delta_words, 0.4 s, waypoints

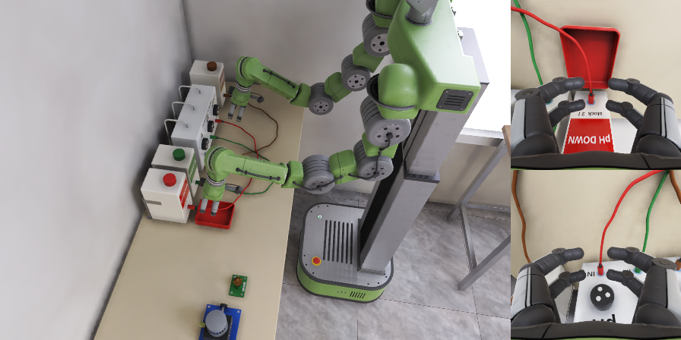R -86 1149 1184, -21 98 5, -22 0 -97, 29, tips 19 -23 131, 18 23 131, -18 23 131, -18 -23 131. L -164 1147 736, -21 98 1, -15 -2 -99, 29, tips 18 23 131, 18 -23 131, -18 -23 130, -18 23 130. Base. Camera 1242, 0 79 61, 100 1 0

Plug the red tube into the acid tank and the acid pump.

R right 73 up 45 away 6 tipleft 5 open 1t500500500i500500500m500500500r500500500 L right 58 up 44 near 28 tipnear 2 tipleft 6 open 1t500500500i500500500m500500500r500500500 B500500500
